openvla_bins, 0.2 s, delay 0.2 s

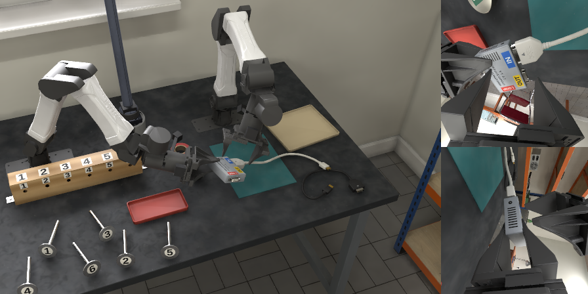R -16 47 1540, 97 21 15, 26 -87 -41, 25. L 46 27 1525, -32 90 29, 95 29 13, 75. Camera 1178, 3 -74 -67

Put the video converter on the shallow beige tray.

128 128 128 128 128 128 50 124 130 123 150 96 111 254
